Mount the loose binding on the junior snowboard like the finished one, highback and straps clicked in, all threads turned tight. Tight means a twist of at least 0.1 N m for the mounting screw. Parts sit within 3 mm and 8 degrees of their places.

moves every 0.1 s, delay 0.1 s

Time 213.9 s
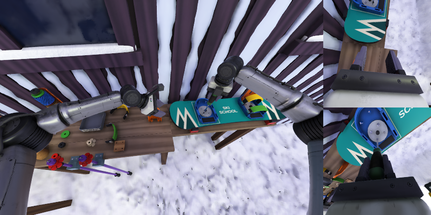C555 R570611346500600500586500448029e621572283 L502614328570571507511500401050e401573280 E494555

R500502500500558500500
R500502500501557500500
R500502499501557500500
R501502500501557501500e502502498
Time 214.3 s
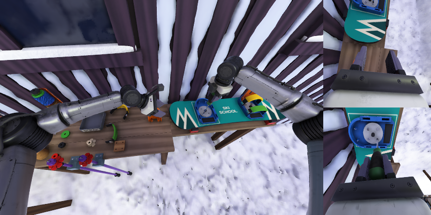C555 R570611346501600500531500405029e621572283 L502614328570571507511500401050e401573280 E494555

R501502500500558501500
R500502500500558500500
R499502499501557500500e501499500
R500502499501557500500
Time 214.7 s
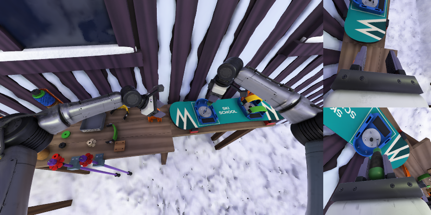C555 R570612346501600499444500417029e621574283 L502615328570571507511500401050e401574280 E494555

R500502499501557501500
R500502499501557500500
R499502500501557500500
R499502500501557500500e501500499
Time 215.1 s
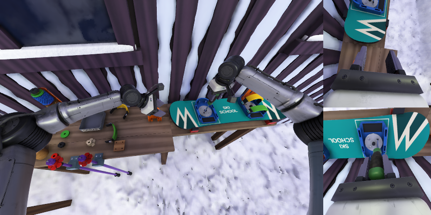C555 R570610345500600500401500484029e621573282 L502613328570571507511500401050e401573280 E494555

R500502500501557500500
R500502500501557500500
R499502500501557500500
R499502500501558500500
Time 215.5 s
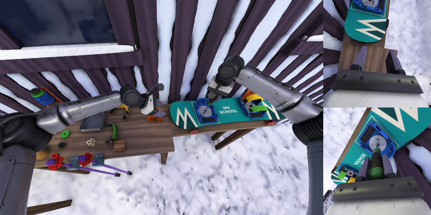C555 R570611345500600499420501561029e621573282 L502614328570571507511500401050e401573280 E494555

R499502500501558500500e501499499
R499502500501557500500
R499502500501557500500
R500502500501557500500
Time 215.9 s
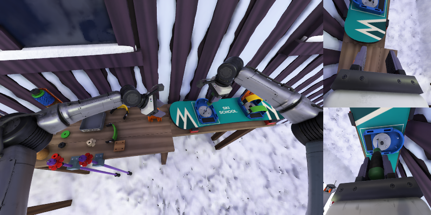C555 R570611345500600500490500599029e621574282 L502614328570571507511500401050e401573280 E494555

R500502500501553500500
R500502500500534500500
R500502501500514500500
R500502500
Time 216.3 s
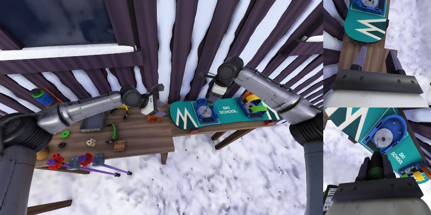C555 R570611345500600500547500588029e621575282 L502614328570571507511500401050e401573280 E494555

hold
hold
R500498500
R500495500500496500500
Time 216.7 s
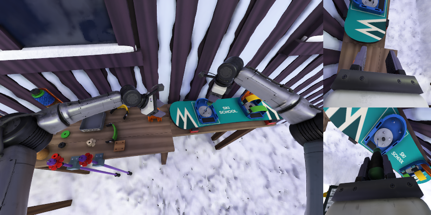C555 R570611345500600500549500587029e621575283 L502614328570571507511500401050e401573280 E494555

R500495500500476500500e501495499
R500497500500454500500e501493500
R501499500500443500500
R501500500500441500500
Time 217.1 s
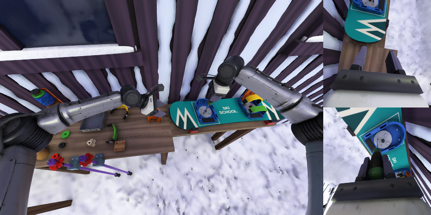C554 R569610345500600500508500600029e621573282 L502614328570571508511500401050e401572280 E494555

R501499500500440500500
R501500500500440500500
R501500500500440500500e501498499
R501500500500440500500
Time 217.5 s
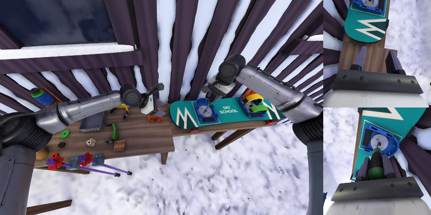C555 R570609345500600500430500572029e621573282 L502613328570571507511500401050e401573280 E494555

R501500501500440500500
R500500501500440500500e500499500
R500499501500440500500
R500500501500440500500
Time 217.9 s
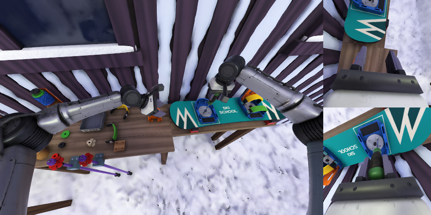C555 R570610345500600500400500494029e622574282 L502614328570571507511500401050e401573280 E494555

R500500501500440499500e500497500
R500500500500440499500
R500499500500440500500
R499500501500440500500
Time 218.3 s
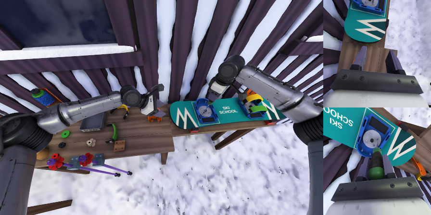C555 R570610346500600500431501428029e621573282 L502615328570571507511500401050e401573280 E494555

R499500501500440500500e500497500
R499500501500440500500
R500499500500440500500
R499500500500440500500
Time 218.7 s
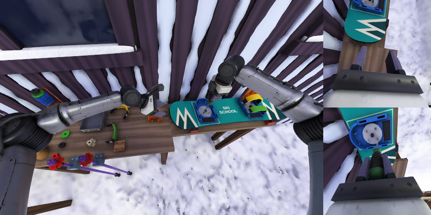C555 R570610346500600500519500402029e621572283 L502614328570571507511500401050e401573280 E494555

R499500500500439500500e500498500
R499500500500444500500
R500503500500464500500
R500506500500489500500
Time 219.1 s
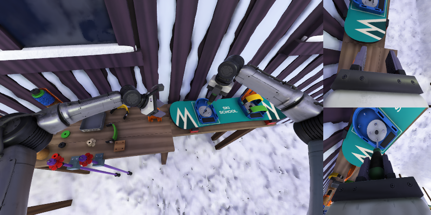C555 R570610346500600500584500446029e621572283 L502614328570571507511500401050e401573280 E494555

R500505500500521500500
R500502500501546500500
R500502500501558500500e502500498
R501502500501560500500
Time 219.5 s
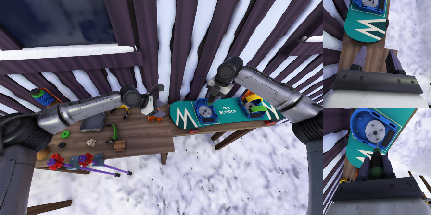C555 R570611346500600500560500420029e621573283 L502614328570571507511500401050e401573280 E494555

R501502500500561500500
R501502500500562500500
R500502500501561500500e501502499
R500502499501561500500
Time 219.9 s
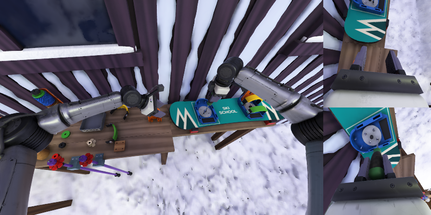C555 R570612346500600500478500402029e621574283 L502615328570571507511500401050e401574280 E494555

R500502499501561500500e502501498
R500502499501561501500
R500502500500561501500
R500502500500561501500e501502499
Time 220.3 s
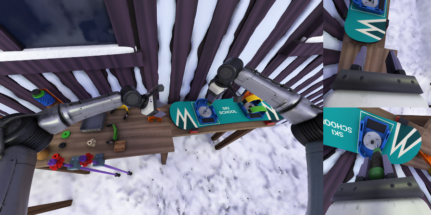C555 R570612345500600500412500452029e621575282 L502615328570571507511500401050e401574280 E494555

R499502500501561500500
R499502499501560500500
R499502499501561500500e502501498
R500502500501561501500
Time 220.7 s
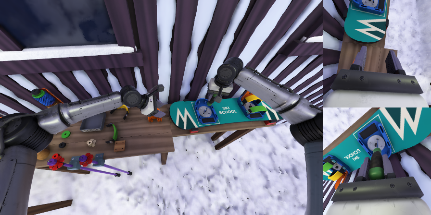C555 R570612345501600500403501524029e621575282 L502615328570571507511500401050e401574280 E494555

R500502500501561501500
R499502500501561500500e500503500
R498502500500561500500
R499502501500561500500e500500500
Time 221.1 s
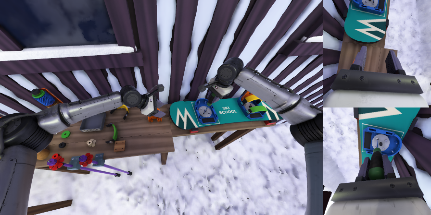C555 R570612345500600500455500589029e621575282 L502615328570571507511500401050e401574280 E494555

R499502501501561500500
R499502500501558500500
R499502500501538500500
hold
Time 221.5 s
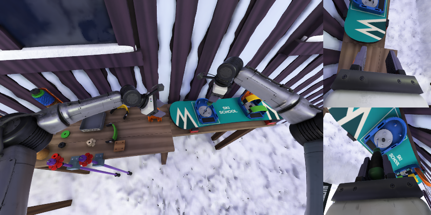C555 R569612345501600500544500590029e621575283 L502614328570571507511500401050e401573280 E494555

hold
hold
R500498500
R500495500500497500500
R500494500500477500500
